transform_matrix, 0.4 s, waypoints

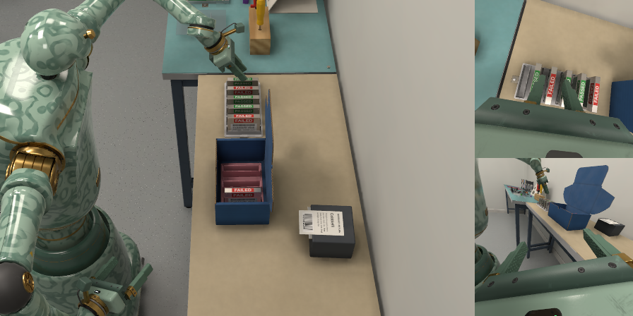R 287 -325 91, 50 86 -7, 80 -43 42, 110. L 573 334 135, 57 0 -82, 0 -100 1, 34. Base. Camera 537 -1103 1375, 1 66 -75, 100 -1 0
right matrix: -0.334 0.797 0.503 0.287 0.269 -0.431 0.861 -0.325 0.904 0.423 -0.071 0.091; gripper: 0.110
left matrix: 0.820 0.000 0.572 0.573 0.003 -1.000 -0.004 0.334 0.572 0.005 -0.820 0.135; gripper: 0.034
base: 0.000 0.000 0.000

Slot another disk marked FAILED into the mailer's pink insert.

right matrix: -0.333 0.797 0.503 0.287 0.269 -0.431 0.861 -0.325 0.904 0.422 -0.071 0.091
left matrix: 0.820 0.000 0.572 0.574 0.003 -1.000 -0.004 0.333 0.572 0.005 -0.820 0.066
